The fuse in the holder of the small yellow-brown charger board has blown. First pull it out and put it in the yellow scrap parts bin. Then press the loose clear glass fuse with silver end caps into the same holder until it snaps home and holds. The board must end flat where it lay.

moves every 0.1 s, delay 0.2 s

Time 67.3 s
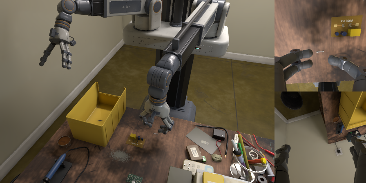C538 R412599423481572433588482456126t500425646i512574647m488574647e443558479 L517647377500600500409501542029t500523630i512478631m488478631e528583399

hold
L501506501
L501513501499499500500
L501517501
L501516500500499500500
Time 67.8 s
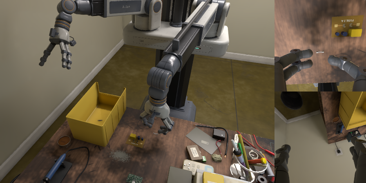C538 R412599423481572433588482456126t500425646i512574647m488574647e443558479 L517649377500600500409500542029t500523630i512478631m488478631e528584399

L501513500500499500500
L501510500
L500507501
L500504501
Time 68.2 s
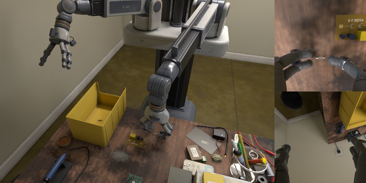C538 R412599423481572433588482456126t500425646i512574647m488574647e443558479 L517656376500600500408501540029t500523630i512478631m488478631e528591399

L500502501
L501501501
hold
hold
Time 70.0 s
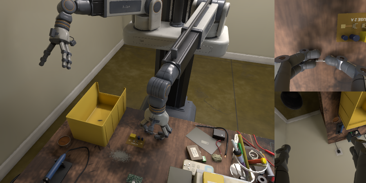C538 R412599423481572433588482456126t500425646i512574647m488574647e443558479 L517658377500600499408501540012t500518629i512493630m488485630e528592399

hold
Lt500496499m500504499
Lt500496498m500505498
Li500501500
hold
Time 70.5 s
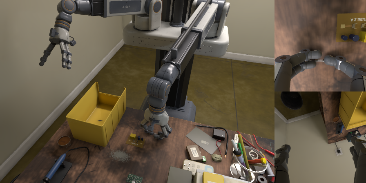C538 R412599423481572433588482456126t500425646i512574647m488574647e443558479 L517658377500600499408501540009t500516629i512495629m488485631e528592399

L501496500
L501488500
L496480498
L488476494500499501500
L477480489
L468488484500498500500
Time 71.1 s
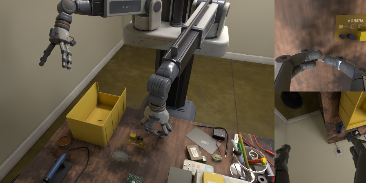C538 R412599423481572433588482456126t500425646i512574647m488574647e443558479 L516652376500600499408500540009t500516629i512496629m488485631e527587398

L465496483500498500500
L469498485
L476498489500499501500
L483498492
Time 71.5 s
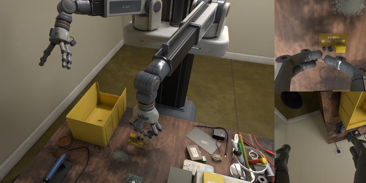C538 R412599423481572433588482456126t500425646i512574647m488574647e443558479 L503649369500600500407500538009t500516629i512496629m488485631e514585390

L490498495500499500500
hold
hold
L501499501
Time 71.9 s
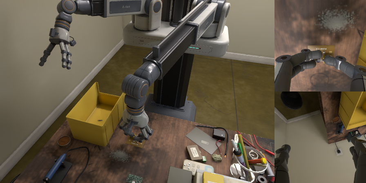C538 R412599423481572433588482456126t500425646i512574647m488574647e443558479 L497648366500600500407500537009t500516629i512496629m488485631e510585388

hold
hold
hold
L500507501500498500500
L500514501500497500500
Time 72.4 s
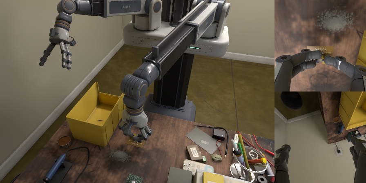C538 R412599423481572433588482456126t500425646i512574647m488574647e443558479 L496649366500600500407500537009t500516629i512496629m488485631e510585388

L500514501
L501508501
L501503501
hold
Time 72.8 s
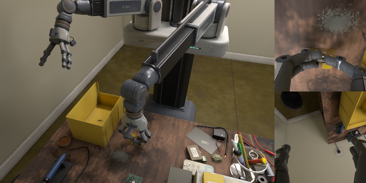C538 R412599423481572433588482456126t500425646i512574647m488574647e443558479 L496654366500600500406500534009t500516629i512496629m488485631e509589387

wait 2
L500500500
L500501500
L500502500
L501502501
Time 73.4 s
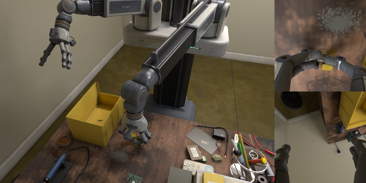C538 R412599423481572433588482456126t500425646i512574647m488574647e443558479 L496654366500600500406500534009t500516629i512496629m488485631e509590387

hold
hold
hold
Lt500498499m500503499
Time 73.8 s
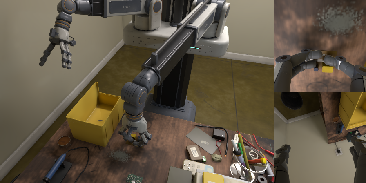C538 R412599423481572433588482456126t500425646i512574647m488574647e443558479 L496656366500600500406500534009t500516629i512496629m488485631e509591387

Lt500500499m500501500
Lt500502500i500498500m500498500
Lt500503500i500497500m500497500
Lt500505500i500495500m500495500
Lt500511501i500482501m500489500
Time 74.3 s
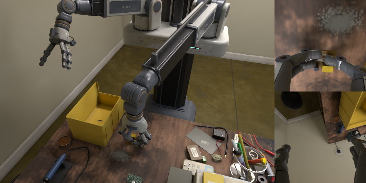C538 R412599423481572433588482456126t500425646i512574647m488574647e443558479 L496656366500600500406500534010t500517629i512495629m488484631e509591387

Lt500516502i500474503m500482505
Lt500517507i500474508m500482508
Lt500511505m500489505
hold
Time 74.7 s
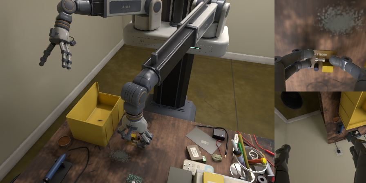C538 R412599423481572433588482456126t500425646i512574647m488574647e443558479 L496656366500600500406500534039t500529631i512476631m488471634e509591387

Lt500502501i500497501m500497500
Lt500501501
Li500498500
Li500498501m500498501
L501497500i500498501
L501493500i500498501
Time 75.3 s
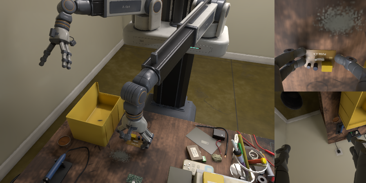C538 R412599423481572433588482456126t500425646i512574647m488574647e443558479 L496655366500600500406500534058t500538636i512464637m488463637e509591388

L500490500500499501500
L498488501i500500499m500501500
L496489501499497501500
L493492502498495502500
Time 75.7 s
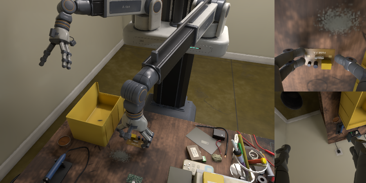C538 R412599423481572433588482456126t500425646i512574647m488574647e443558479 L496653366500600500406500533059t500538636i512462638m488462638e510589387

L491494502497494503500
L490496502497494503500
L490496501497494503500
L491496501497495503500
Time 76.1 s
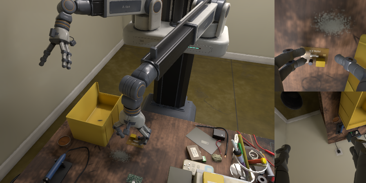C538 R412599423481572433588482456126t500425646i512574647m488574647e443558479 L493650366497600497404498527059t500538636i512463637m488462638e508586389

L492496501498495502500
L494497501498496502500
L496498501
hold
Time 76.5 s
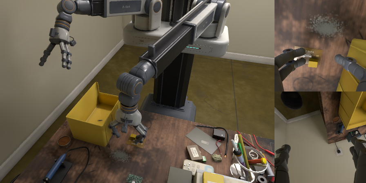C538 R412599423481572433588482456126t500425646i512574647m488574647e443558479 L489649366493600493402495519059t500538636i512463637m488462638e506586392

L500499501500499500500
hold
hold
L501503499
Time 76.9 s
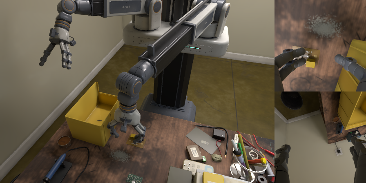C538 R412599423481572433588482456126t500425646i512574647m488574647e443558479 L488649367493599492402495518059t500538636i512463637m488462638e506586392

L502507499
L502509499
L501507500
L501506500
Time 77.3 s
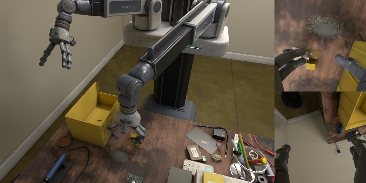C538 R412599423481572433588482456126t500425646i512574647m488574647e443558479 L488652366493599493402495518059t500538636i512463637m488462638e506587392

L501507501
R501499500 L500509501i500500501m500500501
L499510501
L499512501
